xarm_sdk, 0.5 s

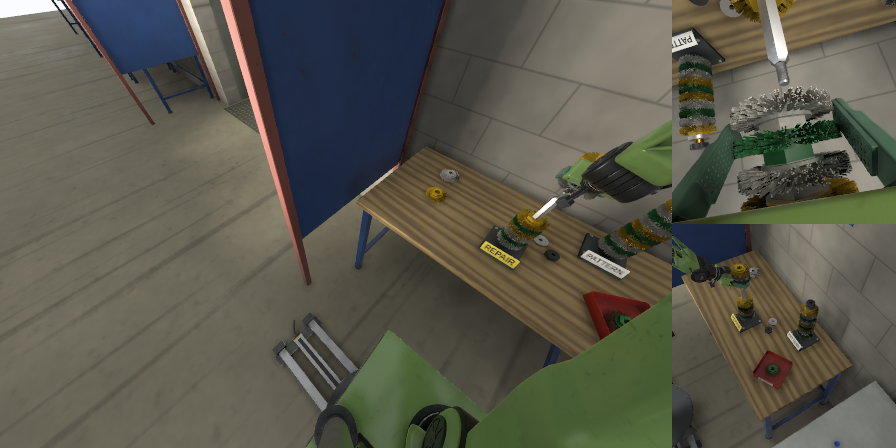R 807 40 358, 77 -5 -63, 6 100 0, 95. Base. Camera -6 244 801, 44 40 -81, 67 -74 0
arm.set_servo_cartesian([806.6, 39.6, 358.4, -179.9, 50.9, 176.5])
arm.set_gripper_position(778)
base.move(0.0, 0.0, 0.0)

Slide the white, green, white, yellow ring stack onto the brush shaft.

arm.set_servo_cartesian([809.3, 48.7, 358.7, -180.0, 51.2, 176.7])
arm.set_gripper_position(719)
base.move(-0.1, -0.2, 0.0)
